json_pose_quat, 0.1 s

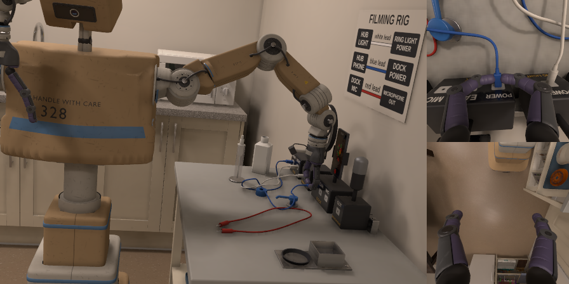R 391 -120 297, 0 0 -100, 0 100 0, 126, tips 0 -74 146, 0 74 147. L 15 723 33, -3 1 -100, -100 1 3, 8, tips 0 12 129, 0 -12 130. Base. Camera 1356 180 533, -95 15 -26, 13 99 11
{"right": {"position": [0.391, -0.120, 0.297], "rotation": [0.001, 0.000, -1.000, 0.001], "gripper": 0.126, "thumb": [0.000, -0.074, 0.146], "index": [0.000, 0.074, 0.147]}, "left": {"position": [0.015, 0.723, 0.033], "rotation": [0.009, 0.704, -0.710, -0.015], "gripper": 0.008, "thumb": [0.000, 0.012, 0.129], "index": [0.000, -0.012, 0.130]}, "base": [0.000, 0.000, 0.000]}

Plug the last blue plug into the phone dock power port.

{"left": {"position": [0.015, 0.722, 0.040], "rotation": [0.009, 0.703, -0.711, -0.015], "gripper": 0.014, "thumb": [0.000, 0.016, 0.129], "index": [0.000, -0.016, 0.130]}}
